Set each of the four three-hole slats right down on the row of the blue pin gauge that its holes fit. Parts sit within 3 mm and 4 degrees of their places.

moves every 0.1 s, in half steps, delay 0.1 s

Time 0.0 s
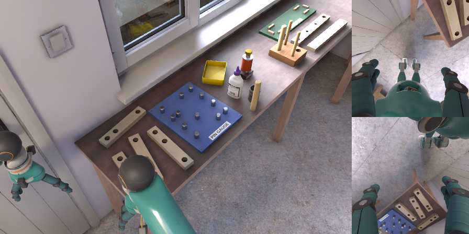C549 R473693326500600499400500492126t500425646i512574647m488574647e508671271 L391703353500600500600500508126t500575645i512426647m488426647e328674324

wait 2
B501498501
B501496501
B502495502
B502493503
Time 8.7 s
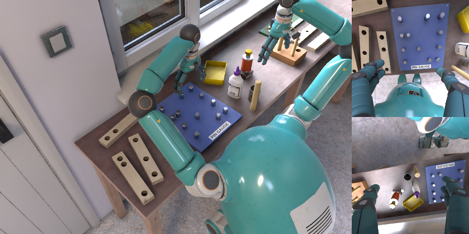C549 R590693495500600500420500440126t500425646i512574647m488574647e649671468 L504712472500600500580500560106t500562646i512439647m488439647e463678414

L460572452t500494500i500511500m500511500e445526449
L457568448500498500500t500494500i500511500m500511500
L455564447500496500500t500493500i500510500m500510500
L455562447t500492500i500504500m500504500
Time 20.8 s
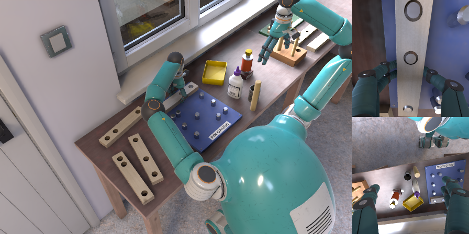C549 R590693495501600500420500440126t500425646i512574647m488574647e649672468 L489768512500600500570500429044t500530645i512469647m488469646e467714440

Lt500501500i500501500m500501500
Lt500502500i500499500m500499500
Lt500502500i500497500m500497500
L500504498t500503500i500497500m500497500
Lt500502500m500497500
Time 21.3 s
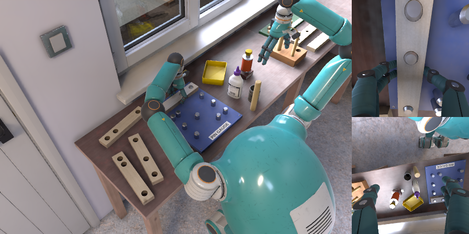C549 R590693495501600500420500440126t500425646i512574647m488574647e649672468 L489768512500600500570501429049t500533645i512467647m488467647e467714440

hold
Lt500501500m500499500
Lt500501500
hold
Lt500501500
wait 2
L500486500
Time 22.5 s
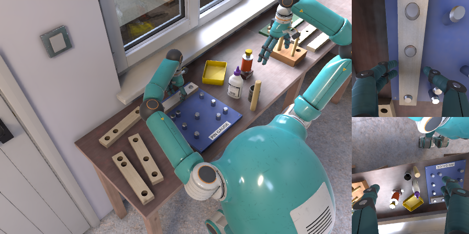C549 R590693495500600500420500440126t500425646i512574647m488574647e649672468 L486759508500600500570500429055t500537645i512465647m488464647e464709436

L445462422500496500500m500496500
L437474416
L433478417498496500500e437482416
L425480425498496500500
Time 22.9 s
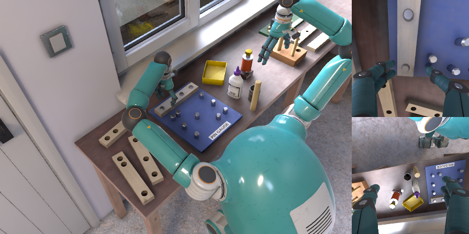C549 R590693495500600500420500440126t500425646i512574647m488574647e649672468 L475753493500600501572501430063t500541645i512461647m488461647e452706425

L419480435498496500500
L409480445498496499500
L402480457500496498500
L397482471500496500500
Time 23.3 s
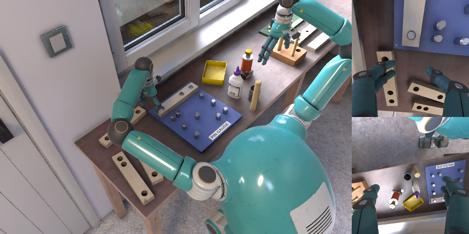C549 R590693495500600500420500440126t500425646i512574647m488574647e649671468 L456748479500600500574500433063t500541645i512461647m488461647e442704409

L395488479498496500500
L398506485498496500500
L405528487500496502500e491512488
L428556490500496502500e489520488
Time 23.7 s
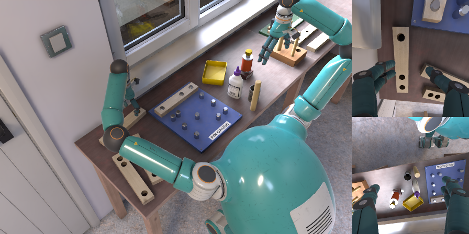C549 R590693495500600500420500440126t500425646i512574647m488574647e649671468 L434748475501600500576499435063t500541645i512461647m488461647e439706403

L454574494500496502500
L477566499
L492542500
L500520500
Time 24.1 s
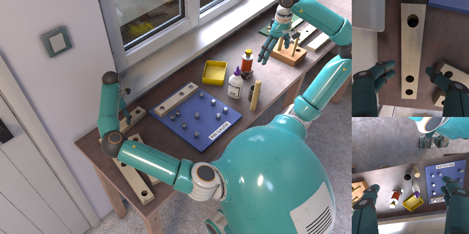C549 R590693495501600500420500440126t500425646i512574647m488574647e649671468 L425761474500600500577500437063t500541645i512461647m488461647e437711401

hold
hold
hold
L500508500500498500500
L500520500
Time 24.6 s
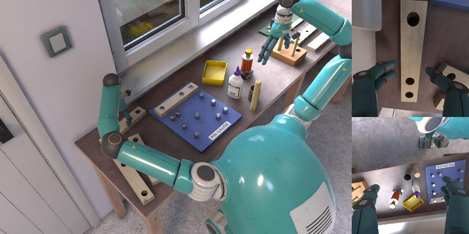C549 R590693495501600500420500440126t500425646i512574647m488574647e649671468 L425763474500600500578500437063t500541645i512461647m488461647e436713400

L500532500
L500536500t500496500i500504500m500504500
L500534500t500495500i500505500m500505500
L500524500t500495500i500505500m500505500
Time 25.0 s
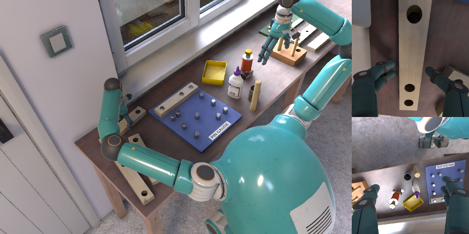C549 R590693495501600500420500440126t500425646i512574647m488574647e649671468 L425770474500600500578500437060t500539645i512462647m488462647e436715400

L502512500t500495500i500505500m500505500
Lt500495500i500505500m500505500
Lt500495500i500505500m500505500
Lt500495500i500505500m500505500
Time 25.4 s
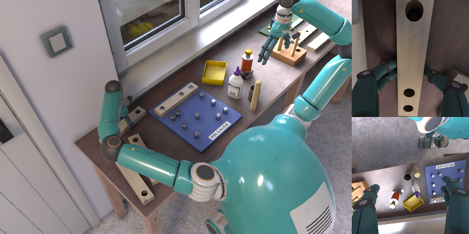C549 R590693495501600500420500440126t500425646i512574647m488574647e649671468 L425772474500600500578500437048t500533645i512468647m488468647e435716400

Lt500496499i500504499
Lt500485496i500512497m500511497
L500498500t500475492i500519495m500519495
L500486500t500473491i500521494m500521494
L502470500500498500500t500472490i500522494m500522494
L518460496500486500500
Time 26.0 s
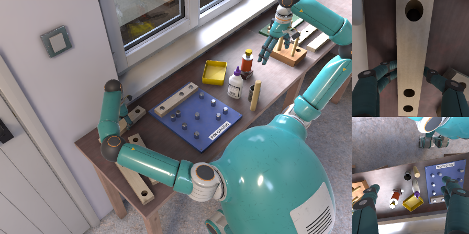C549 R590693495501600500420500440126t500425646i512574647m488574647e649671468 L425770474500600500578500437044t500531645i512470646m488470646e435716400

L537458491500472500500
L553462488500458500500t500473491
L560468484500448500500e502470483
L564472483500444500500e502474481
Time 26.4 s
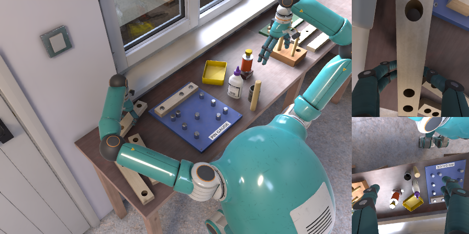C549 R590693495501600500420500440126t500425646i512574647m488574647e649671468 L434762472500600500591500458044t500531645i512470646m488470646e435712398

L568476482500444498500e501482487
L568478482500444498500e502484491
L570480482500442498500e504480491
L570482482500442500500e505480495
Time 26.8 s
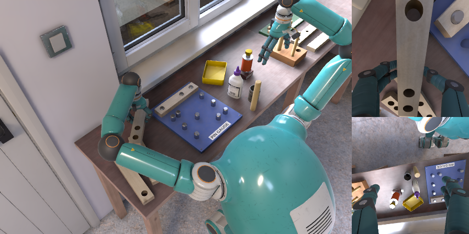C549 R590693495501600500420500440126t500425646i512574647m488574647e649672468 L450756467500600500600500504044t500531645i512470646m488470646e436706394

L568482484500444500500e506480499
L569482488500444498500e509478504
L570482490500442498500
L570482492500442500500
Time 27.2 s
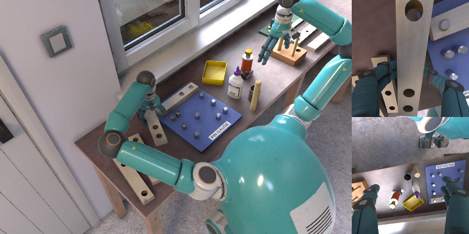C549 R590693495501600500420500440126t500425646i512574647m488574647e649671468 L463753464500600500592500540044t500531645i512470646m488470646e437703394

L570480494500444500500
L571482498500444498500
L572482500500442498500
L570482502500442500500e525468527
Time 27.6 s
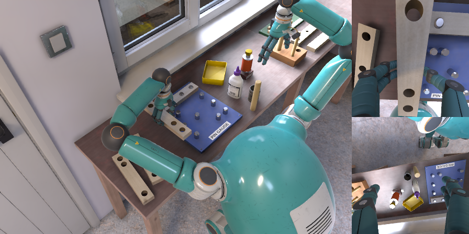C549 R590693495501600500420500440126t500425646i512574647m488574647e649672468 L481749463500600500563500578044t500531645i512470646m488470646e442697400

L571482504500444500500e529464528
L569482506500444500500
L570482508500442498500
L569482513501442498500
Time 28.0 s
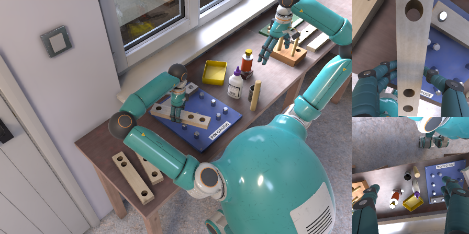C549 R590693495501600500420500440126t500425646i512574647m488574647e649671468 L496745464500600500525500597044t500531645i512470646m488470646e449689407

L569484515502444500500
L571486514500444500500e539486544
L571490514500444500500e540492546
L569500515500444498500e536500547
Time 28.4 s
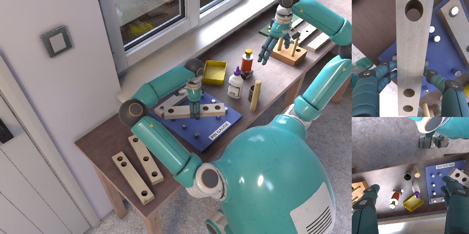C549 R590693495501600500420500440126t500425646i512574647m488574647e649672468 L511742467499600500484500599044t500531645i512470646m488470646e457686416

L567510515500444498500e539498544
L562528512500442500500
L552540511500444500500e531508536
L537550508500452500500e514526534
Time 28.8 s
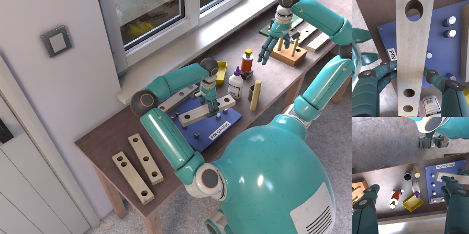C549 R590693495501600500420500440126t500425646i512574647m488574647e649671468 L525747470499600500445500583044t500531645i512470646m488470646e465686424

L520552506501462498500
L509544502502478500500
L504534499500492500500
L502520500500498500500
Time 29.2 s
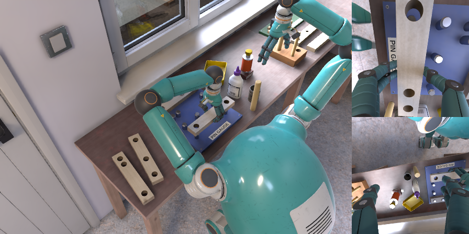C549 R590693495501600500420500440126t500425646i512574647m488574647e649672468 L527756471500600500430500572044t500531645i512470646m488470646e466689428

hold
hold
hold
L500500500
L500506500
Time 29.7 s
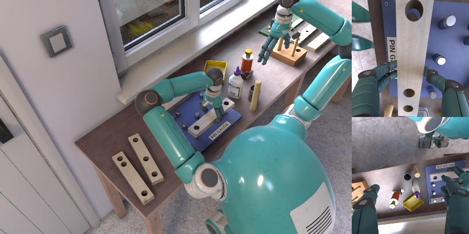C549 R590693495501600500420500440126t500425646i512574647m488574647e649672468 L527758471500600500430500571044t500531645i512470646m488470646e466690429

L500510500
L500510498500498500500
L500510498
L500510500
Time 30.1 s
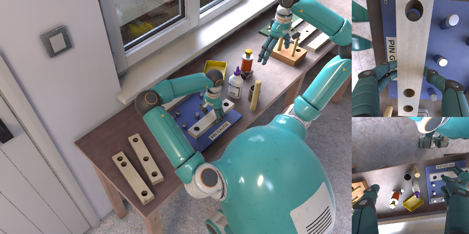C549 R590693495501600500420500440126t500425646i512574647m488574647e649672468 L527760470500600500430500571044t500531645i512470646m488470646e466691429

L500512500
L500512500
L500510500
L500510500
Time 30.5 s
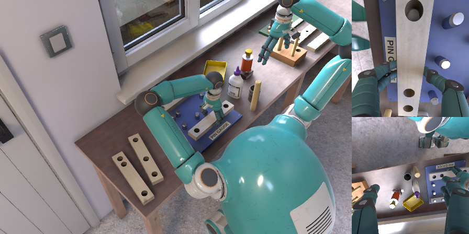C549 R590693495501600500420500440126t500425646i512574647m488574647e649672468 L527763470500600500429500571044t500531645i512470646m488470646e466692430

L500510500
L500510500
L500510500
L500510500
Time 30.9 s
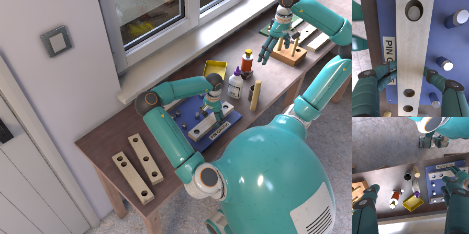C549 R590693495501600500420500440126t500425646i512574647m488574647e649672468 L527765470500600500429500571044t500531645i512470646m488470646e466694430

L500510500
L500512500
L500512500
L500510500
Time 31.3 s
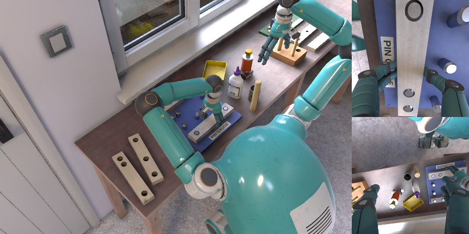C549 R590693495501600500420500440126t500425646i512574647m488574647e649672468 L527768470500600500429500571044t500531645i512470646m488470646e466695431

L500508500t500486497i500511498m500511498
Lt500499500i500501500m500501500
Lt500501500i500499500m500499500
Lt500502500i500497500m500497500
Lt500502500i500497500m500497500
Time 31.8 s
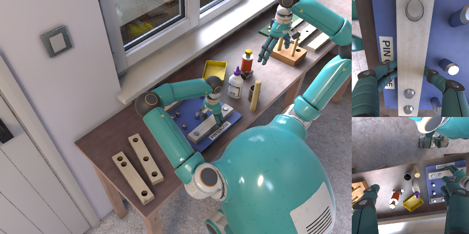C549 R590693495501600500420500440126t500425646i512574647m488574647e649672468 L527768470500600500429500571048t500533645i512468647m488468647e465695431

Lt500502500
Li500498500m500498500
hold
Lt500501500
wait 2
L500486500
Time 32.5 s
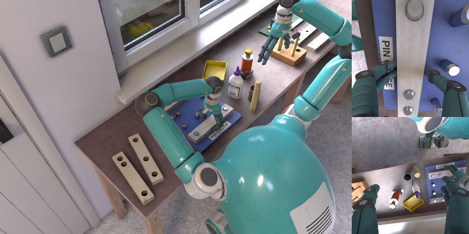C549 R590693495501600500420500440126t500425646i512574647m488574647e649672468 L527769470500600500429500571053t500535645i512465647m488465647e466695431

L500470500500502500500
L493450496500508500500
L479440489500518500500t500505500i500496500m500496500
L458448477500534500500i500495500m500495500
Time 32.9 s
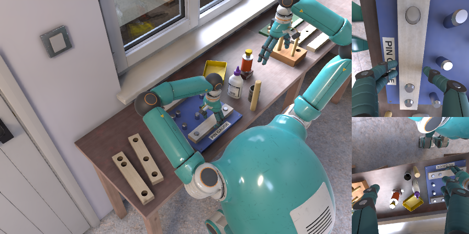C549 R590693495501600500420500440126t500425646i512574647m488574647e649672468 L526761470500600500433500574054t500536645i512465647m488465647e464692428

L440464465500546500500
L429478459500552500500
L424490458498554500500e442510436
L422498457498554500500e443516431
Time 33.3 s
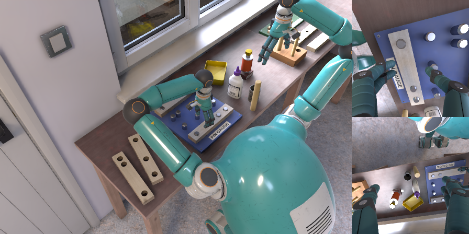C549 R590693495500600500420500440126t500425646i512574647m488574647e649672468 L513754462500600500461500592062t500540645i512461647m488461647e452693415

L424502456500554500500
L424508456500554502500
L424510456499556502500
L424512456498556500500
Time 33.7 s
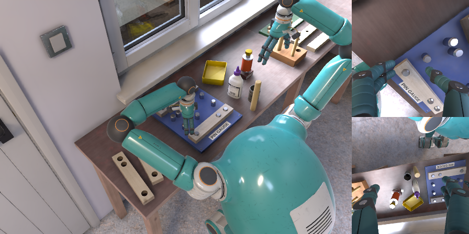C549 R590693495500600500420500440126t500425646i512574647m488574647e649672468 L496755453500600501501499600063t500540645i512461647m488461647e440699400

L423512459500554500500
L423514459500554502500e475520418
L424514456500556502500
L426514456498554500500
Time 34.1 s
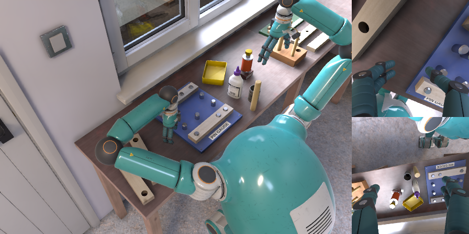C549 R590693495500600500420500440126t500425646i512574647m488574647e649672468 L479757444500600501541499591063t500540645i512461647m488461647e434704381

L426514458498554500500
L426516458500554502500
L427514460500554502500
L436512466498546500500
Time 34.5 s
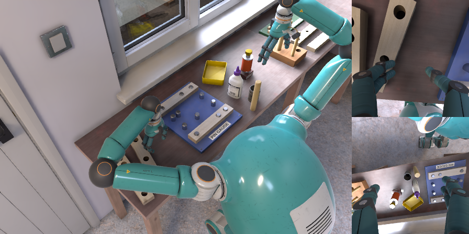C549 R590693495500600500420500440126t500425646i512574647m488574647e649672468 L463761434500600501573500568063t500540645i512461647m488461647e433709364

L450510473498536500500
L467506481500526500500
L481502488500516502500
L490502494
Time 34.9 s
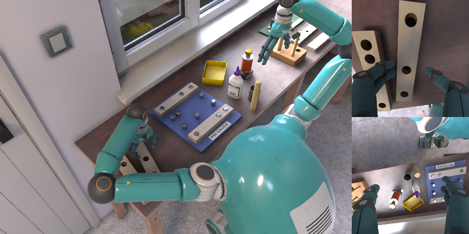C549 R590693495500600500420500440126t500425646i512574647m488574647e649671468 L454762429500600500588500548063t500540645i512461647m488461647e434710357

L498502499500502500500
hold
hold
L500508502
